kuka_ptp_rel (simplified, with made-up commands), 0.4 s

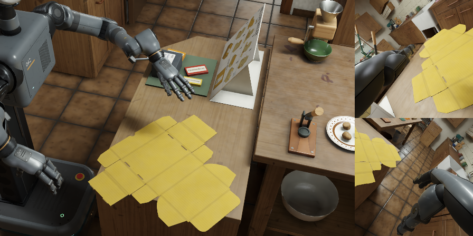R joints -25 64 66 130 88 -98 12, 351 -495 1105, 0 0 -100, 100 0 0, 96, tips 18 -12 122, 29 107 123, 6 107 125, -18 107 121. L joints 32 47 -29 120 44 -67 24, 597 103 956, 18 -12 -98, -82 52 -22, 27, tips 60 -102 75, 33 -139 101, 6 -152 102, -22 -144 97. Torso joints 595. Base. Camera 861 -1195 2179, -12 69 -72, 98 21 4

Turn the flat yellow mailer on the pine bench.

R: GRIP(39.8)
R: SET_thumb({thumb_x 45.5, thumb_y 106.0, thumb_z -45.7})
R: SET_index({index_x 4.1, index_y 35.5, index_z -27.8})
R: SET_middle({middle_x 0.0, middle_y 43.6, middle_z -21.0})
R: SET_ring({ring_x -3.4, ring_y 31.5, ring_z -17.6})
L: GRIP(26.1)
L: SET_thumb({thumb_x 0.6, thumb_y 0.2, thumb_z -0.9})
L: SET_index({index_x -0.3, index_y -1.6, index_z -1.4})
